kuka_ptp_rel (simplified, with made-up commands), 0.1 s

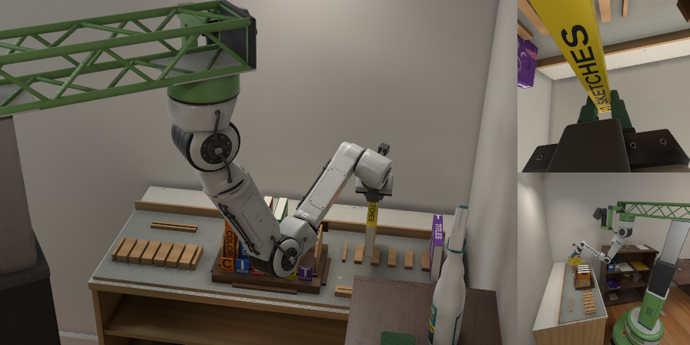R joints 2 20 -24 101 28 -79 156, 900 208 201, 43 55 -72, -79 61 0, 24. Torso joints 590. Base. Camera -177 -1275 1260, 39 79 -48, 90 -44 0

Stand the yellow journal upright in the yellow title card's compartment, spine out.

PTP_REL {A1 -0.01, A2 -2.62, A3 0.47, A4 5.04, A5 0.76, A6 0.49, A7 0.30}
GRIP(0.0)
